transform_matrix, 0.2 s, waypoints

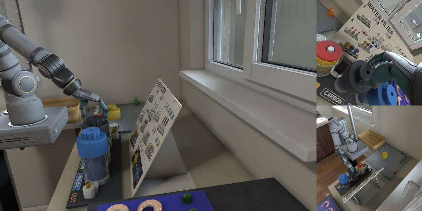R 363 -217 178, 0 0 -100, 100 -5 0, 46, tips 11 9 105, 18 68 105, 3 68 106. Base. Camera 484 -1009 449, 12 95 -29, 99 -14 -5
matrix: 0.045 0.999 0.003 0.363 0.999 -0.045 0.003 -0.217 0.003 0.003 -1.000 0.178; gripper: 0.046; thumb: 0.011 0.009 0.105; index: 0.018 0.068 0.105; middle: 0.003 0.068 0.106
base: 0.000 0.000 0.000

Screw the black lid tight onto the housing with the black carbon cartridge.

matrix: 0.560 0.828 -0.002 0.363 0.828 -0.560 0.002 -0.216 0.001 -0.002 -1.000 0.178; gripper: 0.032; thumb: 0.017 0.038 0.098; index: 0.017 0.051 0.102; middle: 0.004 0.056 0.103
base: 0.001 0.000 0.000
